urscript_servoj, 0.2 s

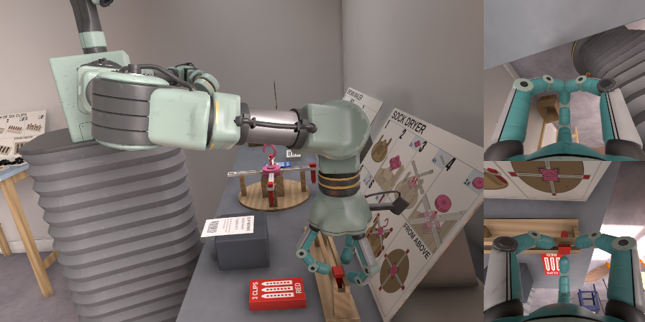R joints 76 83 -91 81 -116 90 -68, 382 -615 77, 0 0 -100, -77 -63 0, 36, tips 0 -26 132, 23 13 133, -22 13 132. L joints 87 46 -99 136 -131 100 -39, 347 179 108, 0 0 -100, -16 -99 0, 0, tips 0 8 133, 7 -3 133, -7 -3 133. Torso joints 380. Base. Camera 138 -1005 431, 24 92 -31, 95 -29 -12
servoj([1.3330, 1.4502, -1.5909, 1.4186, -2.0202, 1.5663, -1.1818]) # right
rq_move(191) # right
set_thumb([0.000, -0.026, 0.132]) # right
set_index([0.023, 0.013, 0.133]) # right
set_middle([-0.022, 0.013, 0.132]) # right
servoj([1.5122, 0.7965, -1.7340, 2.3651, -2.2905, 1.7482, -0.6863]) # left
rq_move(255) # left
set_thumb([0.000, 0.008, 0.133]) # left
set_index([0.007, -0.003, 0.133]) # left
set_middle([-0.007, -0.003, 0.133]) # left
set_torso([0.380])
set_base([0.000, 0.000, 0.0000])

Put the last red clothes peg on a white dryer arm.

servoj([1.3201, 1.4482, -1.5931, 1.4182, -2.0113, 1.5435, -1.1715]) # right
rq_move(190) # right
set_middle([-0.023, 0.013, 0.132]) # right
servoj([1.5122, 0.7969, -1.7340, 2.3659, -2.2907, 1.7482, -0.6860]) # left
rq_move(254) # left
set_thumb([0.000, 0.005, 0.131]) # left
set_index([0.002, -0.001, 0.130]) # left
set_middle([-0.002, -0.002, 0.131]) # left
set_base([0.000, 0.000, 0.0001])
